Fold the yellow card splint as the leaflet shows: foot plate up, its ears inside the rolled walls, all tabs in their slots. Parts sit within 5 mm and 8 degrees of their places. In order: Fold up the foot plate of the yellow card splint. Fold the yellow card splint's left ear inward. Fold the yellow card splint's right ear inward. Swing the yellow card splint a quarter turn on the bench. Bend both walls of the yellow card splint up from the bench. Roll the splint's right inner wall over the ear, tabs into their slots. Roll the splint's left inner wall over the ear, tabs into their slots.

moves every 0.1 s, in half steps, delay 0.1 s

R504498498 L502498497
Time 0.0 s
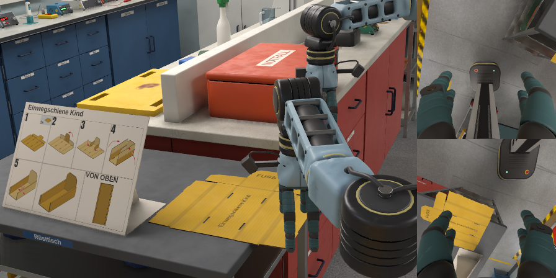C520 R552613564500600500496500400112t519434631i519566631m481566631r481434631e625554587 L528628476500600500504500600112t519566631i519434631m481434631r481566631e542590403

R504494498 L501494498
R502480497e497482501 L501480498e499482502
R501462498e497464501 L503462499e499464502
R501444498e497450501 L504444498e499448502
R504434498e498444499 L504436498e499442502
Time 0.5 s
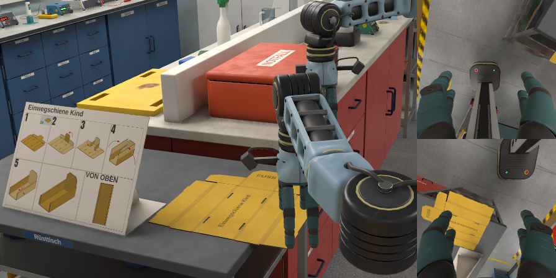C520 R552610564500600500496500400112t519434631i519566631m481566631r481434631e625552587 L527625476500600500504500600112t519566631i519434631m481434631r481566631e542588403

R504436498e498444499 L502436497e499442502
R502442497e497446501 L502442497e499444502
R501446498e497448501 L502446497e500446500
R501452498e496450502 L501454498e500452500
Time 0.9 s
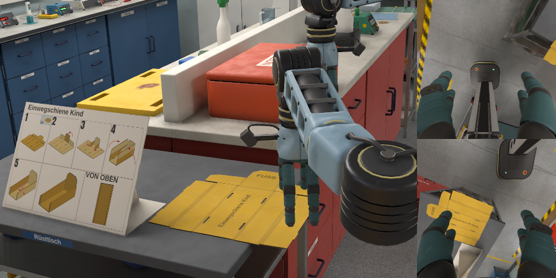C520 R552600564500600500496500400112t519434631i519566631m481566631r481434631e625543586 L527615476500600500504500600112t519566631i519434631m481434631r481566631e542578403

R503464499e496456502 L503466499e500460500
R504480498
L504492498
hold
